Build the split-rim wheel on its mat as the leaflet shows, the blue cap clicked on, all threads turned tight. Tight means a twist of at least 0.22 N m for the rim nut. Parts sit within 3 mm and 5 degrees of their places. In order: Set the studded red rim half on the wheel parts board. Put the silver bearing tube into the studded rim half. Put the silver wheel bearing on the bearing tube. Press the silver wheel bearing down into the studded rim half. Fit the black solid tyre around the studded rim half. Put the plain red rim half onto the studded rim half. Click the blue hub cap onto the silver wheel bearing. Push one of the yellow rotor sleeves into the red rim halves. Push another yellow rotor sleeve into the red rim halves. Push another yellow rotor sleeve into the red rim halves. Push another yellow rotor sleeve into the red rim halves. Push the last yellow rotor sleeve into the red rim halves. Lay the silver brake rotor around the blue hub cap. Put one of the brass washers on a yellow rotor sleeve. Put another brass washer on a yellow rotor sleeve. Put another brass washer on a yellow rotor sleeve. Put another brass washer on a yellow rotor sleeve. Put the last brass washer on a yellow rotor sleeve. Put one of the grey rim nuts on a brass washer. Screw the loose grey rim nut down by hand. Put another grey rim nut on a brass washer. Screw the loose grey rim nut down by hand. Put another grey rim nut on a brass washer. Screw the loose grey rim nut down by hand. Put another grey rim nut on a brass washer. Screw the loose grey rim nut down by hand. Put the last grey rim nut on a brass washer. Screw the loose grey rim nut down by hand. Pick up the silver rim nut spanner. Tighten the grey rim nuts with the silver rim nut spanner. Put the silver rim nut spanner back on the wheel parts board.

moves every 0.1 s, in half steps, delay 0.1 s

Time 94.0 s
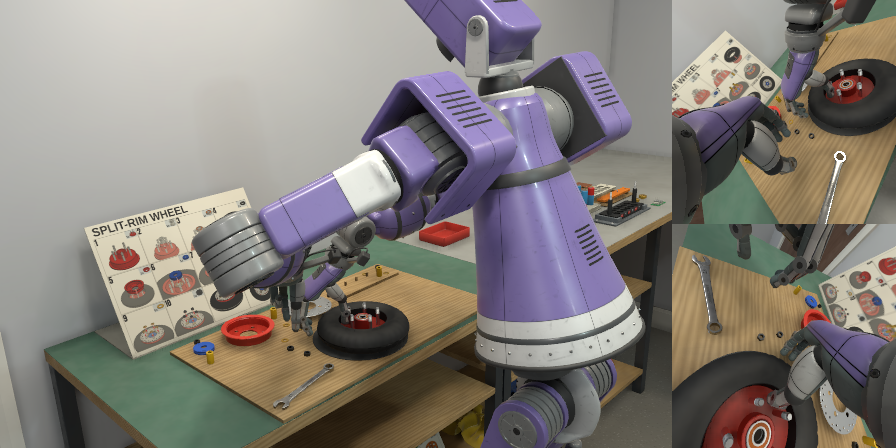C518 R487669582516598507402517487063t515507624i522585625m504585625r488583621e569603617 L473651552500600500524500403034t515478624i524428625m506430625r490460566e465581457

Rt500503500i499498500 Lt500496499i499503499m500501499r500500499
Lt500498500i500502500m500502500r501500500
Lt500498500i500501500m500501500
Lt500495499i500503500m500502500r500500498
Lt500501500i500499500m500499500r499500500
Lt500497500i500501500m500502500r500500499
Lt500502501i500499501m500499501r500500501
R500486500e498488507 Lt500497500i500502500m500502500r500500499
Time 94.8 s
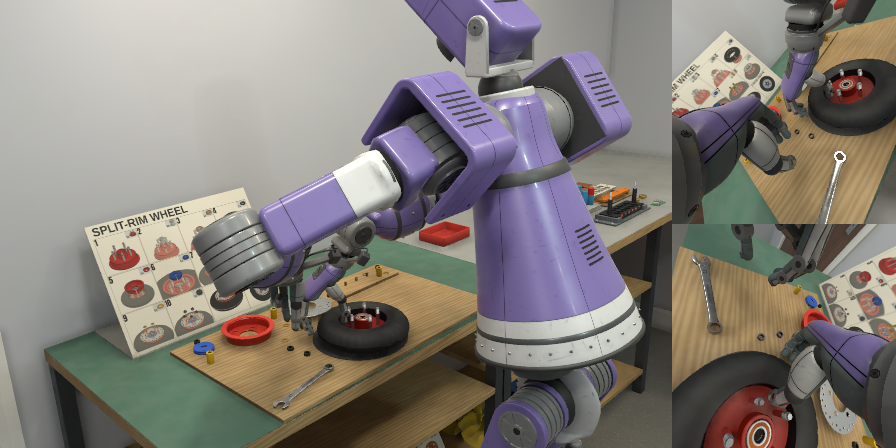C518 R488669582516598507402517487058t515510624i521584625m504584625r487584621e569603617 L473651552500600500524500403027t515473624i524432625m506431625r490460565e465581457

R500468500e498482513 Lt500502500i500499500m500500501r500500501
R500454500e498478515
R501450501 Li500499500
R511450509501502501500
R528454518500506503500
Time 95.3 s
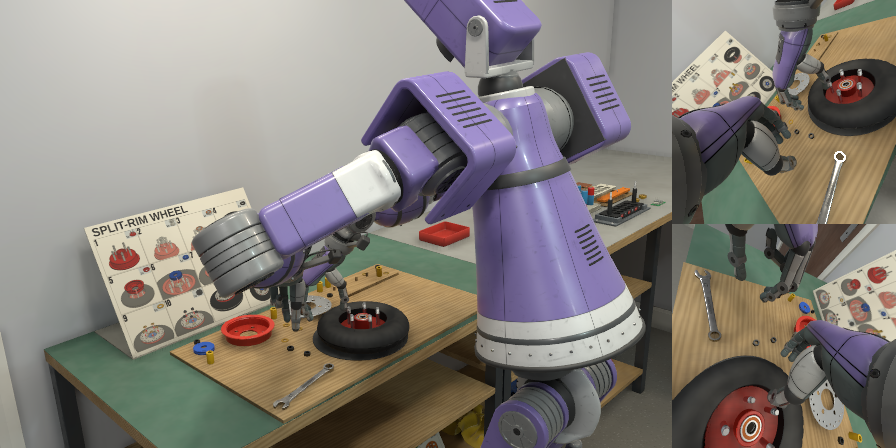C518 R488658583515599508402516487058t515510624i521584625m504584625r487584621e569598620 L473651552500600500524500403029t515475624i524431625m506431626r490460566e465581457

R552468533498512504500
R573484550497518506500
R585494557495520507500
R588494557497520508500e611484528
R591494557498520507500
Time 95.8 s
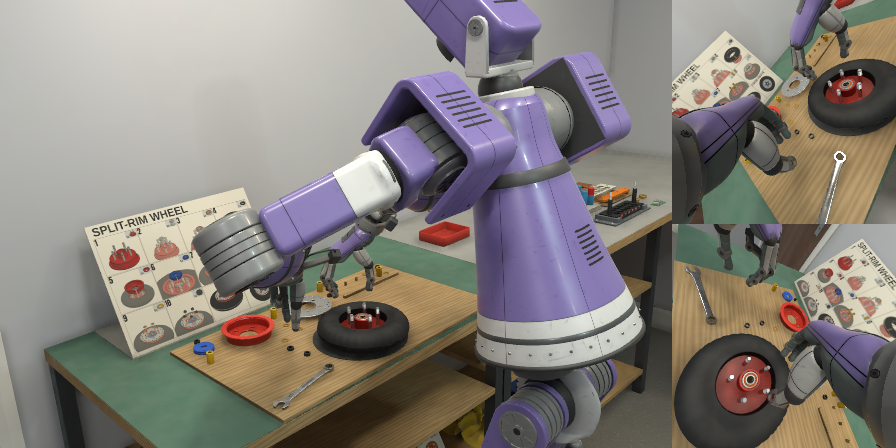C518 R507653595510599503401510502058t515510624i521584625m504584625r487584621e592595629 L473651552500600500524500403029t515475624i524431625m506431626r490460566e465581457

R588494557498520507500
R590496559498520507500
R587494556498520507500
R584494556498520507500
R577494551498518507500
